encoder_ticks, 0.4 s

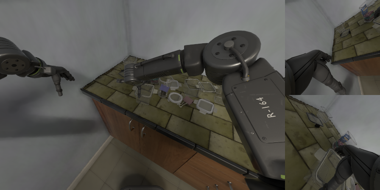R joints 111 2 -123 84 74 -72 100, 588 1 78, 2 -13 -99, 96 -28 6, 81, tips 12 -21 97, 18 98 98, 4 98 100, -10 98 98, -24 92 82. L joints 131 77 -117 119 79 -70 43, 485 328 194, 0 0 -100, -100 0 0, 81, tips 13 10 103, 18 -89 104, 3 -90 105, -11 -90 102, -24 -88 86. Torso joints 724. Base. Head 0 45. Camera 135 2 487, 71 0 -71, 0 -100 0
3315,2076,647,3002,2894,1231,3185,81,12,-21,97,18,98,98,4,98,100,-10,98,98,-24,92,82,3543,2928,719,3402,2952,1252,2541,81,13,10,103,18,-89,104,3,-90,105,-11,-90,102,-24,-88,86,724,0,0,2048,2046,2558

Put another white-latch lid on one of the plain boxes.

3301,2103,658,3010,2893,1262,3190,81,11,-20,98,19,94,100,4,96,101,-10,96,99,-24,92,82,3542,2928,719,3401,2952,1252,2541,81,13,10,103,18,-89,104,3,-90,105,-11,-90,102,-24,-88,86,724,0,0,2048,2046,2558
